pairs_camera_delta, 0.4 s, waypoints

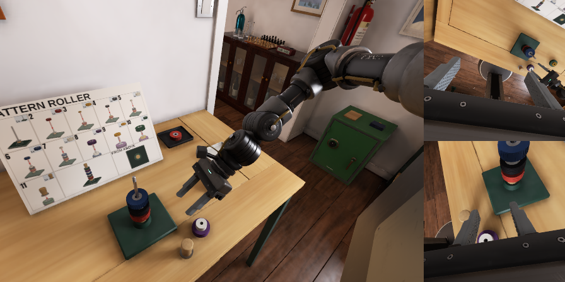R -69 163 550, -71 70 8, -49 -58 65, 51. L -330 -87 164, -11 78 62, 64 -42 64, 110. Camera 582, 11 -78 -62

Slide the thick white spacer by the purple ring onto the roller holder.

R: position x=+56 y=+34 z=+14 rotation rx=-0.1 ry=-0.1 rz=+0.0 | L: position x=+0 y=+0 z=+0
